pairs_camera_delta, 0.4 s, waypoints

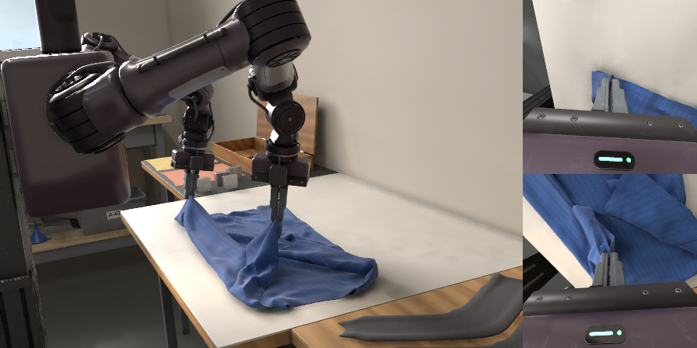R 33 82 1230, -6 95 31, 98 11 -15, 2. L -201 57 1679, -13 98 14, 91 6 40, 3. Base. Camera 1307, -8 -97 -22

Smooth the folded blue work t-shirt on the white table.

R: position x=+29 y=+25 z=+17 rotation rx=+1.6 ry=+6.3 rz=+6.2 grip=-2 | L: position x=+14 y=+11 z=+8 rotation rx=-1.8 ry=-0.3 rz=+4.0 grip=-3 | base forward=+0 left=+0 turn_left=+0.0
